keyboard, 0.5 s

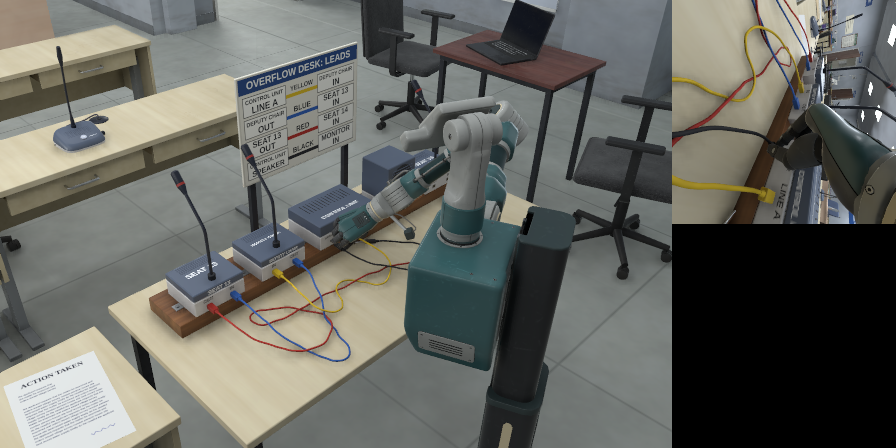R 16 1057 1519, -41 79 45, -75 0 -66, 0, tips 28 36 124, 18 49 125, 6 44 68, -10 41 61, -22 40 55. Base. Camera 1128, 0 55 84, 100 0 0

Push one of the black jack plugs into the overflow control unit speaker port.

> d1 r1 little 1 0 1
